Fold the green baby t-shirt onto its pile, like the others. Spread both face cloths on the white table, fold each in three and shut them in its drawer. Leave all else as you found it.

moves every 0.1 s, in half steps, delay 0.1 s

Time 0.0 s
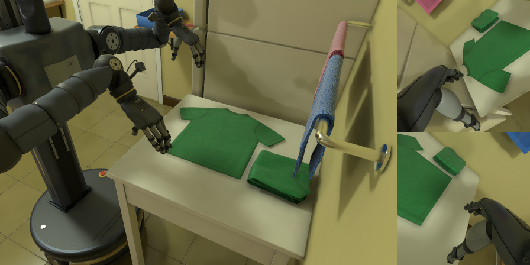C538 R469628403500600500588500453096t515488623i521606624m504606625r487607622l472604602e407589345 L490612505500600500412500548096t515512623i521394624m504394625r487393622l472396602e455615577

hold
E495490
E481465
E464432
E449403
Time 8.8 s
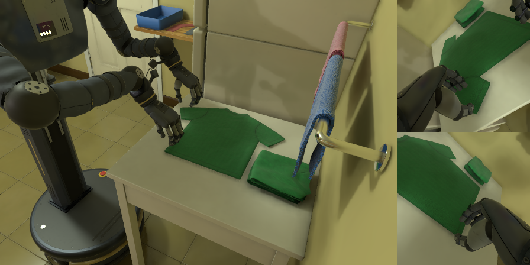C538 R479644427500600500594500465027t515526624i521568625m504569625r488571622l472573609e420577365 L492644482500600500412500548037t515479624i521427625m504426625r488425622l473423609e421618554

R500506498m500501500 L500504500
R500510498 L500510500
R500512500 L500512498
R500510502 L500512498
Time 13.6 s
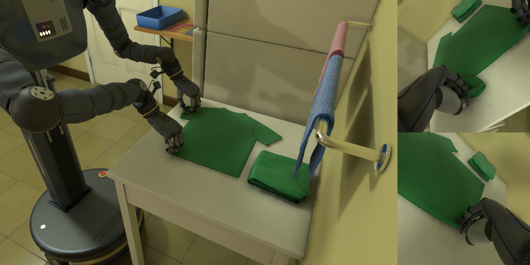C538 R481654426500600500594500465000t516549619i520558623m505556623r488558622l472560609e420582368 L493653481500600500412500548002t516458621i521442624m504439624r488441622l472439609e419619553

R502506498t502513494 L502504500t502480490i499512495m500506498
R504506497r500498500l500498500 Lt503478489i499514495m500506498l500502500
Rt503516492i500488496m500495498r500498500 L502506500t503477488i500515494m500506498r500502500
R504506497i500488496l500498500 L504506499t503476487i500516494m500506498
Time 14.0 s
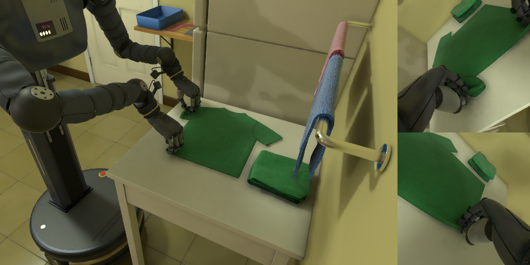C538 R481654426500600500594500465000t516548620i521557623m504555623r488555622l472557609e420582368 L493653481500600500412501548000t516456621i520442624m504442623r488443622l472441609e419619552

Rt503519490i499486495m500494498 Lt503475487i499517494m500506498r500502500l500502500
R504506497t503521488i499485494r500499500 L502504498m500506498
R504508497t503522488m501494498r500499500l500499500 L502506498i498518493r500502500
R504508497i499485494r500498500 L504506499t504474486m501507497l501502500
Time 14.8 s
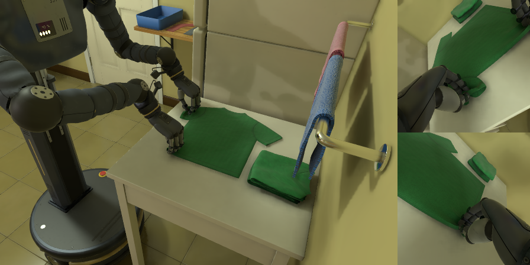C538 R482654426500600500594500465000t516549620i520556624m504553624r488552622l472555609e420581368 L493653481501600499412501548000t516455621i522442625m505444624r488446622l473445609e419620552

hold
R502506498r500499500
Ri496484493m501493497l501499500
Rr500499500
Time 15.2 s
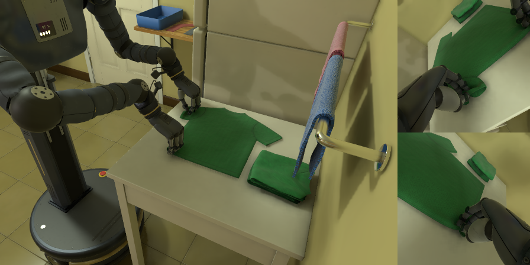C538 R482654426500600500594499465000t515554618i524553624m504550623r488552622l472554609e420581368 L494653481501600500412501548000t516454621i523442625m505444624r488447622l473445609e419620552

Rt504517490l500499500
Ri499484493
hold
hold
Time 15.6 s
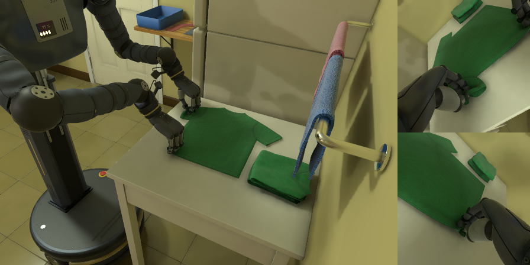C538 R482654426500600500594500465000t515556618i524553624m504551624r488551622l472553609e420581368 L494653481501600499412501548000t516454621i523442625m505444624r488447622l473445609e419620552

Ri495489495m501494497r500499500l500499500
hold
hold
Ri499489495
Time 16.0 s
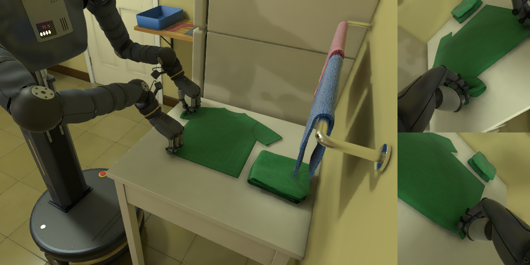C538 R482654426500600500594500465000t513560616i520549622m504551623r488550622l472552609e420581368 L494653481500600499412501548000t516454621i523442625m505444624r488447622l473445609e419620552

hold
R500500500 L500500500
R500494500 L500486500
R500492500 L502484500
hold
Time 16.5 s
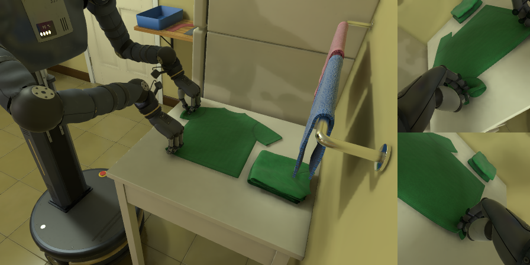C538 R482653426500600500594500465000t514560616i521548622m504551623r488550622l472552609e420581367 L494652481500600500412500548000t516454621i523442625m505444624r488447622l473445609e420619552

hold
R500498500 L500496500
R502492500 L502484500
R504484499 L505470497
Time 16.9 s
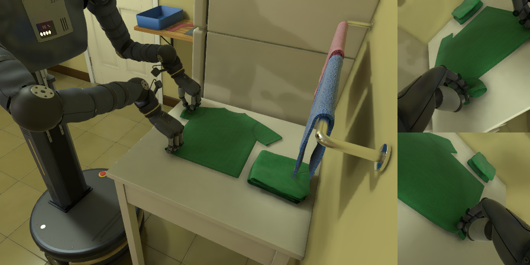C538 R482653426500600500594500465000t514560616i521548622m504551623r488550622l472552609e420580367 L494651481500600500412500548000t516454621i523442625m505444624r488447622l473445609e421619552

R504482499t504509494i499491496m501495498r500501500l501501500 L509466494
R504486497t502502498i500495499m500497499 L509470494
R504488497t501495501i500499501m500499500l500501500 L513472495
R505488497t499488504i500504503m500502501 L515472495
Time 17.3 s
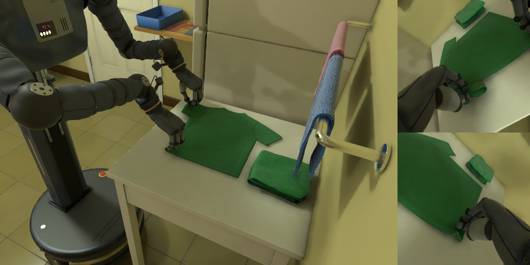C538 R483649425500600500594500465000t514559616i523549623m504550623r488551622l473553609e420579367 L496644480500600500412500548000t516454621i523442625m505444624r488447622l473445609e426619551

R507488496t499486505i500505503m500503502 L515474493
R507490496i501505502 L516476491
R507490496t498487504 L518478490
R507490496 L518480490
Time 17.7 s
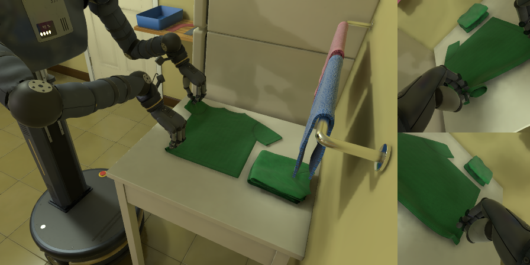C538 R485647425500600500594500465000t514556616i523550625m504549624r488551622l472553609e421577366 L499638478500600500412500548000t516454621i523442625m505444624r488447622l473445609e432619548

R505494497t497488503i502505502 L511486494
Rt497488503i502506502
L500500500
Rt496481505i502504502m499503503
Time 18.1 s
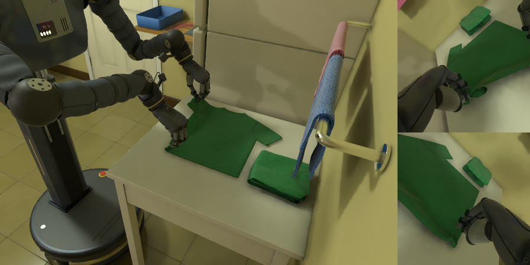C538 R486646424500600500594500465000t514554615i523549625m504548623r488551622l472553609e421576366 L501636477500600500412500548000t516454621i523442625m505444624r488447622l473445609e434619547

Rt496482505m499503503
Rt496485504i503509503m499509503r500506500l500506500 L502500500
R498500502t496489502i502510502 L507494496
R496498503t499493501i501509501m500508500r500508500l500506500 L514488491
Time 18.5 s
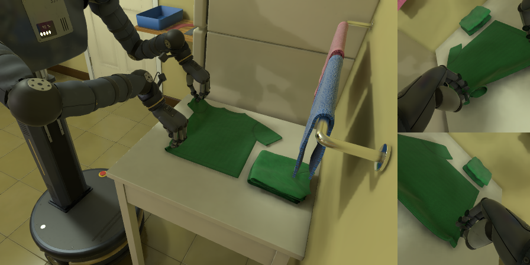C538 R486646424500600500594500465000t512541618i526554627m503551626r488552622l472554609e421576366 L502636477500600500412500548000t516454621i523442625m505444624r488447622l473445609e434619547

R495498505t501495503i499505501m501504500l500504500 L520486490
R493498506t502493503i497506501m501506499r500506500l500506500 L520486490
R491500506t502496503i497503501 L520488490
R491500506t502496502i498501499m500504500r500504500l500505500 L522488489
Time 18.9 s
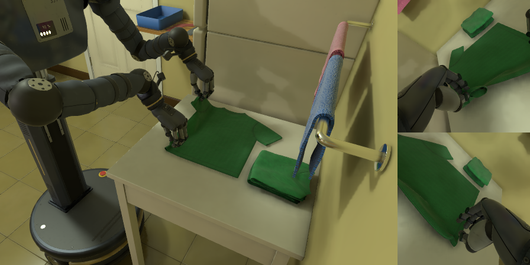C538 R484645426500600500594500465015t512532621i525564629m504560625r488561622l472562609e421577366 L506633475500600500412500548000t516454621i523442625m505444624r488447622l473445609e440618544

R493498506t501496501i498504499m500504500r500504500l500505500 L522490489
R493498507t501497501i499504499 L522492487
R491498508t501495501i499505498m500506500r500506500l500505500 L522494487
R491498506m500504500r500504500 L522494489
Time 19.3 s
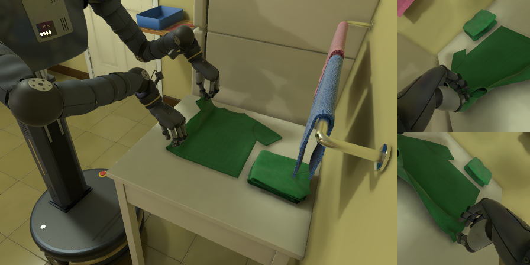C538 R483645427500600500594500465023t513528623i522568628m504565625r488565622l472568609e421577367 L511631472500600500412500548000t516454621i523442625m505444624r488447622l473445609e445618540

R493498506t501495501i499504499m500506500r500506500l500505500 L524494489
R493498506i499503499 L524496489
R495500505t501496501i499504499m500504500r500504500l501505500 L522498489
R496500503 L520500490
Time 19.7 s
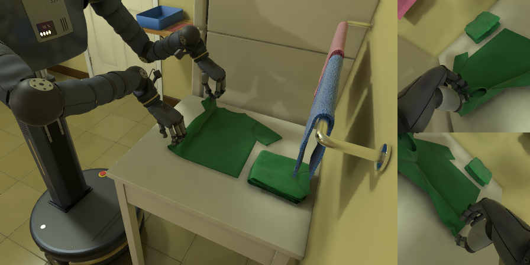C538 R481645428500600500594500465033t514523624i521571626m504571625r488572622l472573609e421577367 L516630470500600500412500548000t516454621i523442625m505444624r488447622l473445609e449617537

R496500503 L513500493
hold
hold
hold
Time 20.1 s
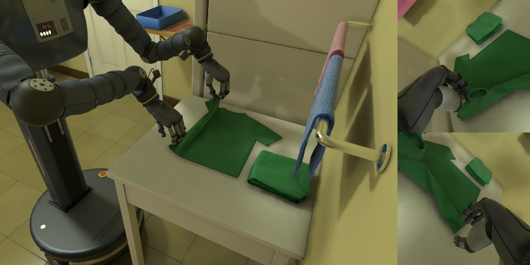C538 R481645429500600500594500465037t515521625i521573625m504573625r488573622l473576609e421577367 L519630469500600500412500548000t516454621i523442625m505444624r488447622l473445609e451617536

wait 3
R504502497l500499500
R507504496500500498500i500499500
R511508496t500501500
R511510494500500498500i500501500r500499500
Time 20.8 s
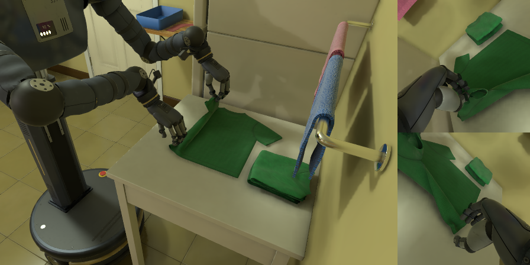C538 R482645428500600499594499465037t515521625i521573625m504573625r488573622l473575609e421577367 L519630469500600500412500548000t516454621i523442625m505444624r488447622l473445609e450617536

R511512494i500499500m500499500
R509512494500500498500t500501500i500501500l500499500
R507514496t500505499i500498500
R507516496500500498500t500501500
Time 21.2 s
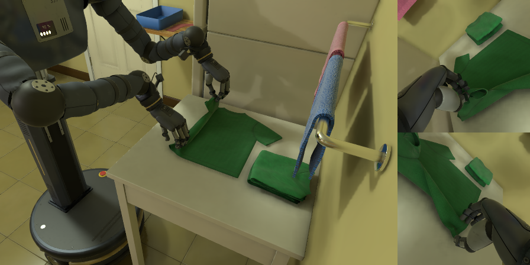C538 R484648427502600499594498465035t515522625i521573625m504572625r488572622l473575609e421578368 L519630469500600500412500548000t516454621i523442625m505444624r488447622l473445609e450617536

R506516499
R504514497t500498500
R502512498
R502510498
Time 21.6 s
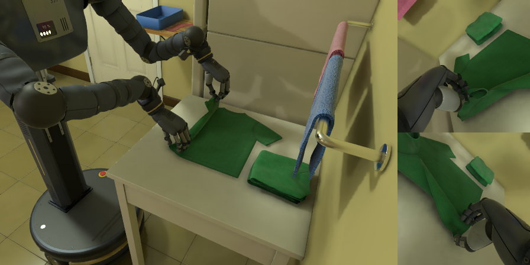C538 R485651426502600499594497466034t515523624i521571625m504572625r488572622l473574609e421580369 L519630469500600500412500548000t516454621i523442625m505444624r488447622l473445609e450617536

R500506500
hold
hold
hold
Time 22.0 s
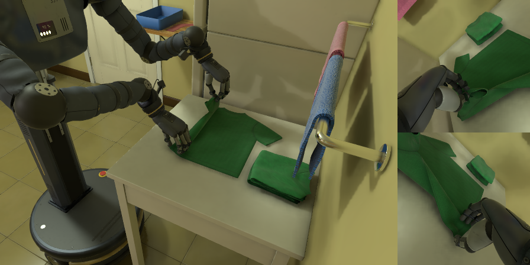C538 R486653426502600499594497466034t515522624i521571625m504572625r488572622l473574609e421580369 L519630469500600500412500548000t516454621i523442625m505444624r488447622l473445609e450617536

hold
R500502500i500501501
hold
R500504500
hold
R500504500
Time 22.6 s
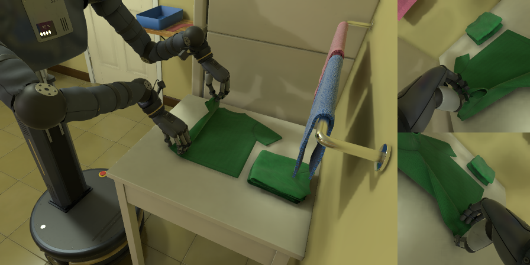C538 R486653426503600499594497465034t515522624i521572626m504572625r488572622l473574609e421581369 L519630469500600500412500548000t516454621i523442625m505444624r488447622l473445609e450617536

hold
R500504500
Ri500500499
Rt500502500i500496499m500499500r500493500l500493500
R500506498t501508499i500494499m500497499
Rt501514497i500491499m500496499
Rt501515497i500492499m500496499r500497500
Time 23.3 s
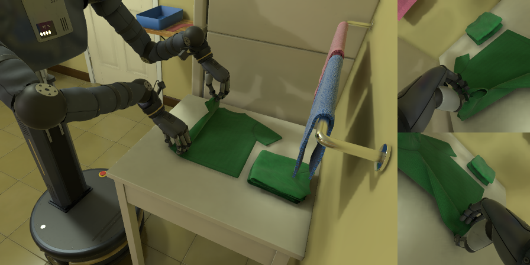C538 R486653426503600499594497465028t515526624i521567625m504570625r488566622l473568609e421581369 L519630469500600500412500548000t516454621i523442625m505444624r488447622l473445609e450617536

Rt501512497i500493499m500496500r500497500l500498500
R500502500t500505499m500496500r500497500l500497500
R500504500t500499501i500498500r500496500l500496500
Rt499496502i500501501l500496500
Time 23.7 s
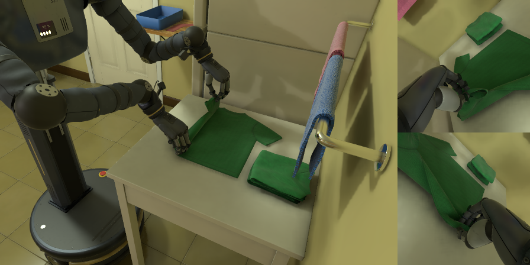C538 R486654426503600499594497465009t516539621i521560624m504566624r488563622l473566609e421581369 L519630469500600500412500548000t516454621i523442625m505444624r488447622l473445609e450617536

Rt499495502r500497500l500497500
Rt499495502m500499501r500497500l500497500
R500504500i500502501r500499500l500499500
Rt500495501i500504501m500501501r500503500l500503500
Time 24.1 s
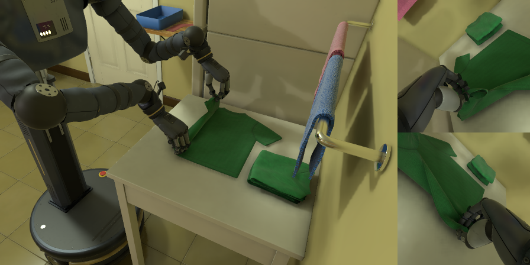C538 R486654426503600499594497466012t515535623i521559624m504564625r488559622l472561609e421581369 L518630469500600500412500548000t516454621i523442625m505444624r488447622l473445609e450617536

R500506500t500493501i500506501r500506500l500507500
Rm500502500r500507500l500507500
Rt500493502i500506501m500503501
R498504500t500493502i500505501
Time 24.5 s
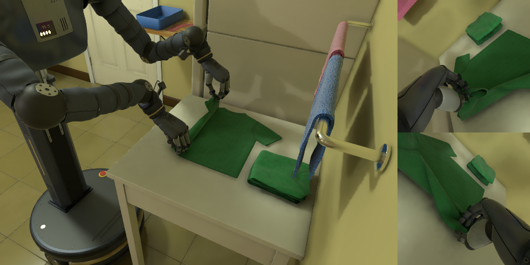C538 R486654426503600499594497466018t515531623i521564625m504565625r488566622l472568609e421581369 L518630469500600500412500548000t516454621i523442625m505444624r488447622l473445609e450617536

Rt500495502i500503501m500500501r500499500l500499500
R500506498t500496501
Rt500502500i500498500m500499500r500494500l500494500
R500506498t501510498i500494499m500497499r500494500l500494500
Rt501516495i500491497m500496498
